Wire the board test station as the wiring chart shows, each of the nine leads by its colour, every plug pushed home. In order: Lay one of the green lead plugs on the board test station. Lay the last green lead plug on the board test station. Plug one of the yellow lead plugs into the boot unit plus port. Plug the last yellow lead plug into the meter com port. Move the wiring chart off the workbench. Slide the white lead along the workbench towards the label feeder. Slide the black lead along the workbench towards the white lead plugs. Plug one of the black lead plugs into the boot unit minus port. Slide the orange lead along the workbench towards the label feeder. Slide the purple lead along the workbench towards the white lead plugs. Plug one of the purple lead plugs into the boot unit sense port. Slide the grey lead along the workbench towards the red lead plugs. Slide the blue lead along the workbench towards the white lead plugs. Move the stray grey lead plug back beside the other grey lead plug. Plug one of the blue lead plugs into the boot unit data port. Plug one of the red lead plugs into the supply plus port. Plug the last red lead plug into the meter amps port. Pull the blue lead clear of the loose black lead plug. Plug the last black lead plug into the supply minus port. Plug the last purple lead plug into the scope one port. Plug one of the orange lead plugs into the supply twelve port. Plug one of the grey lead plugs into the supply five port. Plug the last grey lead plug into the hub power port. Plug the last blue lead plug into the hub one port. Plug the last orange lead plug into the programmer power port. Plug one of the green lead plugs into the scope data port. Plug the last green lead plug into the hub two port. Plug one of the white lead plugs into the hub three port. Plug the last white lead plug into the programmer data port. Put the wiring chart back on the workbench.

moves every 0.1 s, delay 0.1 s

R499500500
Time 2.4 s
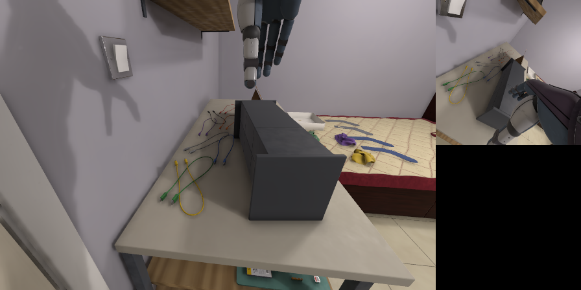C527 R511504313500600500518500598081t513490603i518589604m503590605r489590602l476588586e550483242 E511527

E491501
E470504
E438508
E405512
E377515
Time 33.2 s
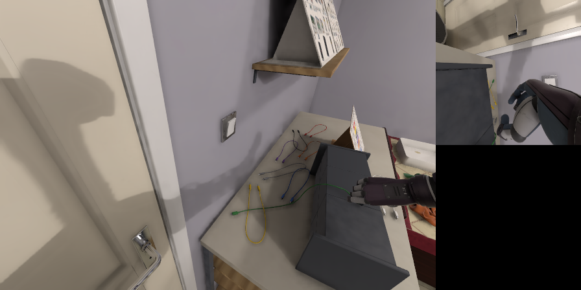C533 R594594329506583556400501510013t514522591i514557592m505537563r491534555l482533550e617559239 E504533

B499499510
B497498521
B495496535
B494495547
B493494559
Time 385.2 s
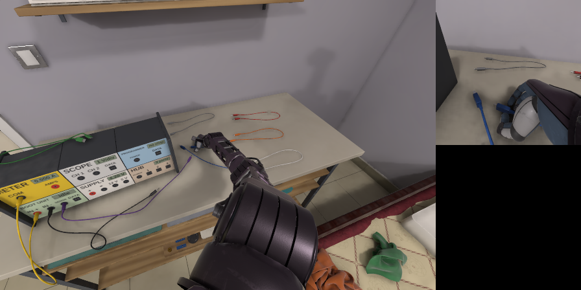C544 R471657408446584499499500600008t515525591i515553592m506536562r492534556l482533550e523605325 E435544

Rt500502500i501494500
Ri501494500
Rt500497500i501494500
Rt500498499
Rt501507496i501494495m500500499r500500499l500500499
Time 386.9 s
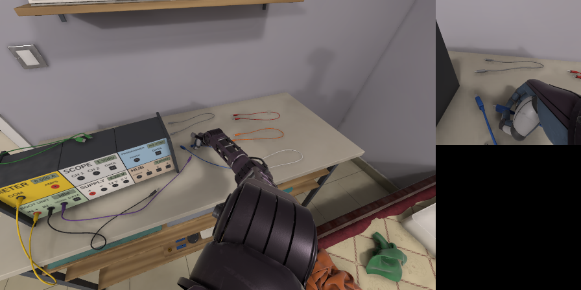C544 R472650404445584495506509599000t515529591i516545592m506537554r492533549l482533544e530605323 E435544

R513489453472520504500
R513492453472521505500e522502488
R512495455472520507500e528494493
R511496456472520509500r499501499l500501499e532488495
R511497457472521512500e534486493
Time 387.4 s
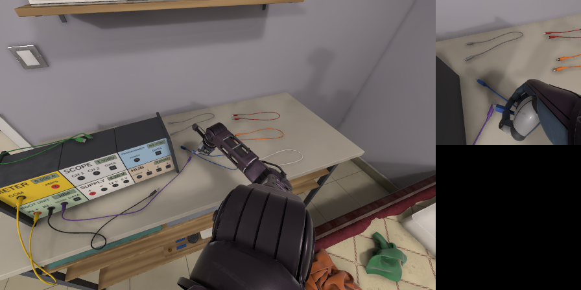C544 R477645384436574481532548582000t515529591i516545592m506538553r492534548l482534544e539606318 E435544

R511497457474521513500e535486489
R511498457475521515500t502520488i504481486r500501499e536488484
R511498456476521517500e533495475
R511498456477521519500e527507462
R511497455478521520500
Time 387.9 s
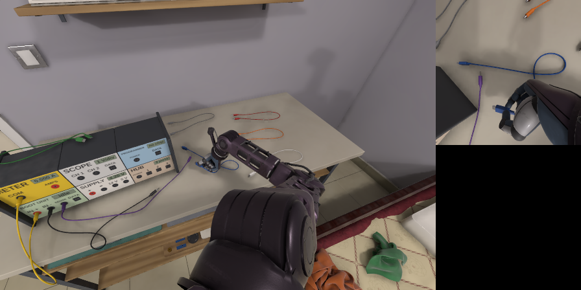C544 R482642362412545483537586536000t514529591i516545593m506538553r491536547l482535543e559602307 E435544

R511498454480521521500t503521487i504481484
R511498454483520520500
R511498455486518519500
R509497460489515517500
R505498474494509511500
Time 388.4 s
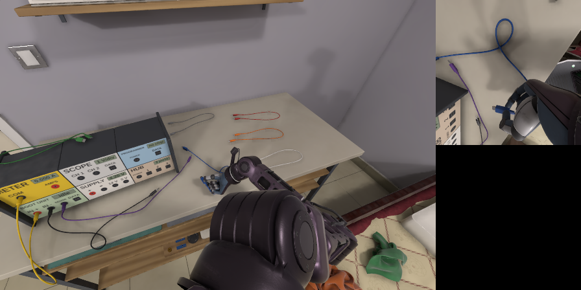C544 R487640341401511507511599499000t514529591i516545593m506538553r492536547l482535543e564609277 E435544

hold
hold
hold
R499500500500500500500
hold
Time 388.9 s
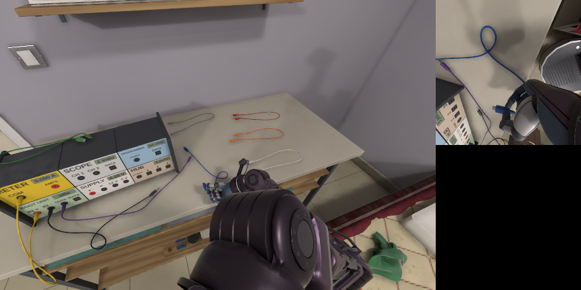C544 R489639337401505512504600496000t514529591i516545593m506538553r492536547l482535543e564610273 E435544

B504503500
B510507500
R497500499 B518512500
B526518500
B533523500
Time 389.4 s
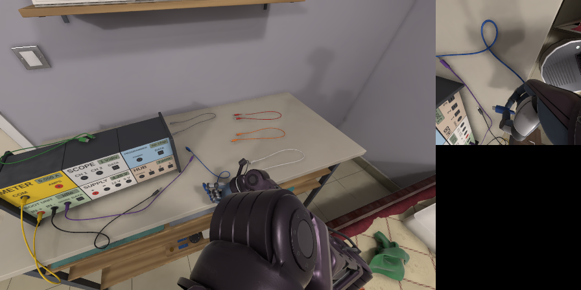C544 R488639337401504512504600495000t514529591i516545593m506538553r492536547l482535543e563610273 E435544

B538527500
B544530500
B549534500
B553536500
B555539500
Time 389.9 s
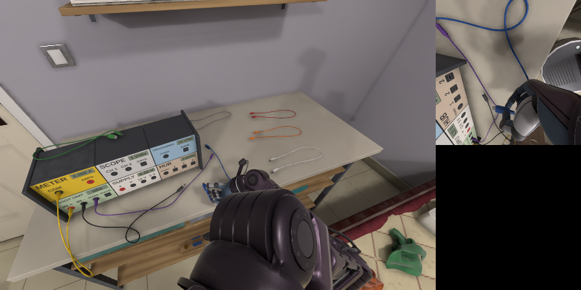C544 R488639336401504512504600495000t514529591i516545593m506538553r492536547l482535543e560610272 E435544

B558540500
B559541500
B559541500
B558540500
B556539500
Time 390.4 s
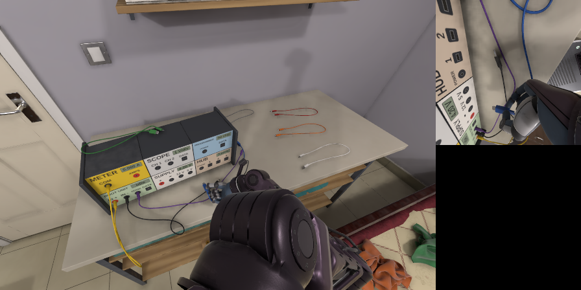C544 R489639337401505512504600496000t514529591i516545593m506538553r492536547l482535543e561610272 E435544

B553537500
B549534500
B543530500
B538526500
B531522500
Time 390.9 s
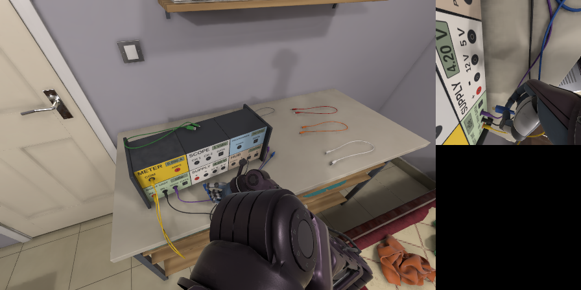C544 R489639337401505512504600496000t514529591i516545593m506538553r492536547l482535543e565610273 E435544

B525518500
B518513500
B511507500
hold
hold
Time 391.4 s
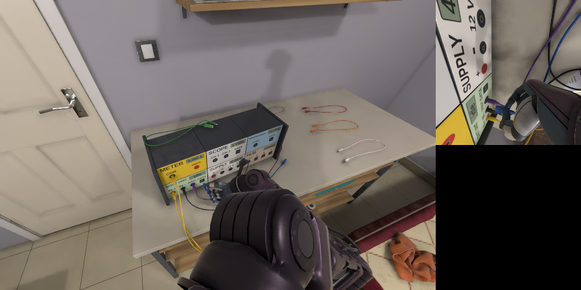C544 R489639337401505512504600496000t514529591i516545593m506538553r492536547l482535543e565610273 E435544

hold
hold
hold
hold
hold
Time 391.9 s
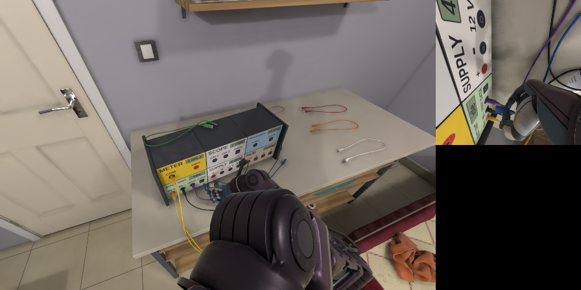C544 R489639337401504512504600496000t514529591i516545593m506538553r492536547l482535543e564610273 E435544

R499510505
R499519511
R497522513
R496518511
R496511506
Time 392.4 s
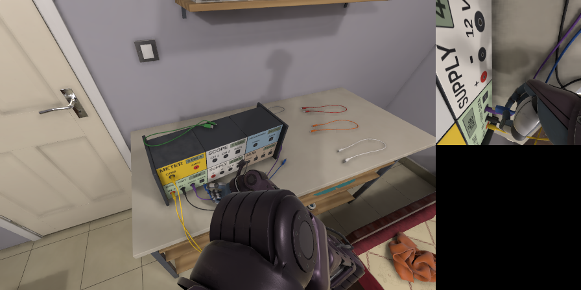C544 R488645340401504512504600496000t514529591i516545593m506538553r492536547l482535543e562612275 E435544

hold
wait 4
R499500500
hold
hold
R497501504
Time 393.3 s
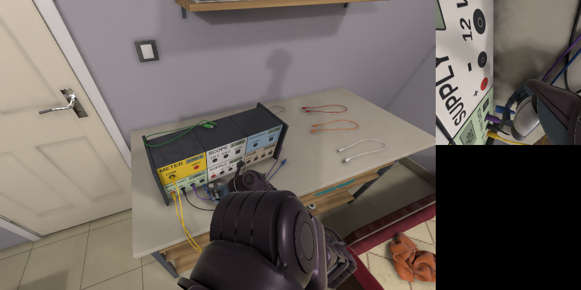C544 R488648342401504512504600496000t514529591i516545593m506538553r492536547l482535543e560613277 E435544

R495502507
R495502506
hold
R499500500
hold
hold
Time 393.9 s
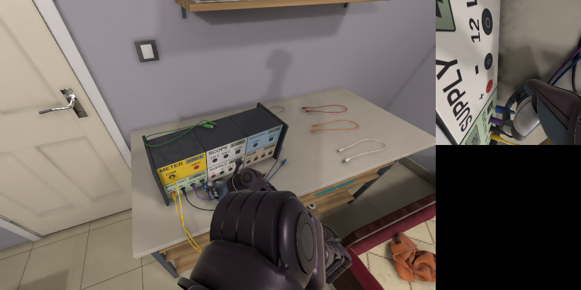C544 R487648344401505512504600496000t514529591i516545593m506538553r492536547l482535543e559613279 E435544

R500499499
R501499499
hold
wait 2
R498499501
R497499503
